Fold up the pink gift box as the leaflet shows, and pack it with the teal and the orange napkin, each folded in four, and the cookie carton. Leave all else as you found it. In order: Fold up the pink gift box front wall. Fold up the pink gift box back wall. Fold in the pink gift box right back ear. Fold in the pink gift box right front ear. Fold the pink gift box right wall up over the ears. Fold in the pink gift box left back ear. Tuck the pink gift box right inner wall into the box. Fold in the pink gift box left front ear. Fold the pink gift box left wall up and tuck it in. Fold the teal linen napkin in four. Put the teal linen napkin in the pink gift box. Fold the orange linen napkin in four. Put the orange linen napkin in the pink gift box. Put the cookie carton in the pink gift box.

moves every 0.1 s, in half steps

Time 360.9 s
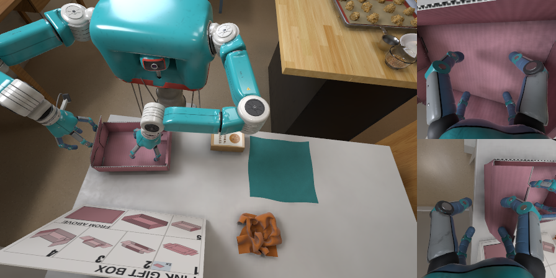C562 R399652332524597501571483432070t500458623i541500624m500542623r458500623e330612374 L446672333467594499565523573100t500557623i557500623m500443623r443500623e536621338

R518498501500500516500i502500500
R516500500500500516500
R518500501499500515500
R518502501499500515500i503500500
R516502500500500516500m500501501 Lt500501500
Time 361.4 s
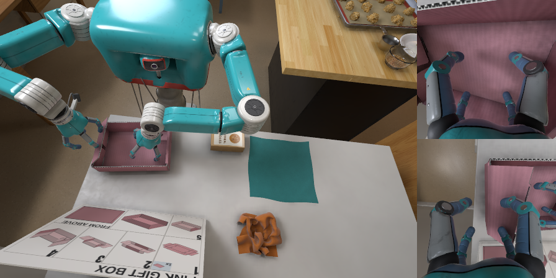C562 R403652332508600500573494432069t500458623i540500623m500541623r458500623e337609369 L446672333467595499565523573100t500557623i557500623m500443623r443500623e536621338

R515502501500500516500i504500500
R515506501501500512500
R515508501500500509500i504500500
R513510500i504500500m500502500
R511510501i504500500
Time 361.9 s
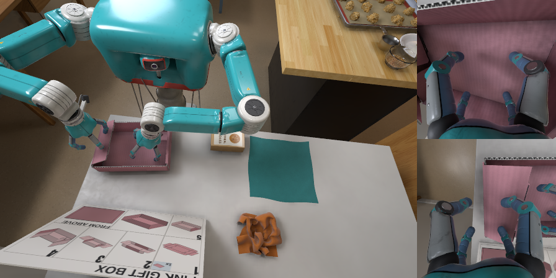C562 R406654332499600500573500432068t500458623i541500623m500540623r458500623e343608365 L446672333467594499565523573100t500557623i557500623m500443623r443500623e536621338

R511512501i504500500m500503500
R511514501
R509514500i504500500m500503500e504502497
R506512501
R504512500m500503500
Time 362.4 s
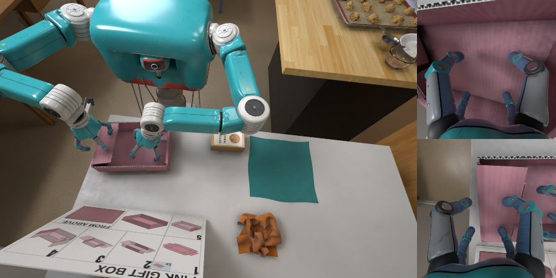C562 R408657332500600500573500432070t500458623i543500623m500541623r458500623e345609364 L446672333467594499565523573100t500557623i557500623m500443623r443500623e536622338

R504514500
R503514499
R502514501i500500501
Ri499500501m500503501
Ri497500500
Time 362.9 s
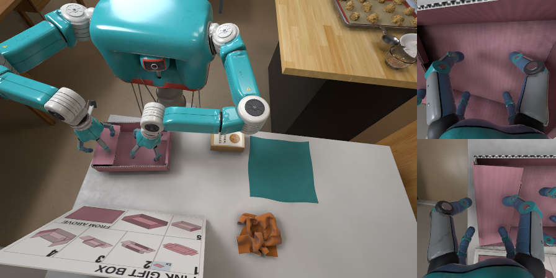C562 R409661332500600500573500432071t500458623i544500623m500542623r458500623e345611364 L446672333467594499565523573100t500557623i557500623m500443623r443500623e536622338

Lt500500501r499500501
Lt500500501
R499502497i497500500m500501500 Lt500501500
R499508497 Lt500501500
R500512500m500501500
R500516500
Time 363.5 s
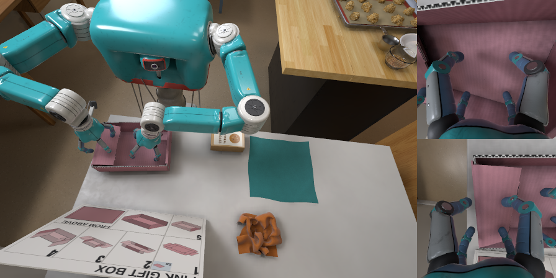C562 R409662332500600500573500432071t500458623i542500623m500543623r458500623e345612364 L446672333467594499564523573100t500557623i557500623m500443623r443500623e536622338

R501516498m500500501
R503516499
R503516499500500504500i499500501
R501516498499500506500m500499500 Lr498500500
R501514498499500506500
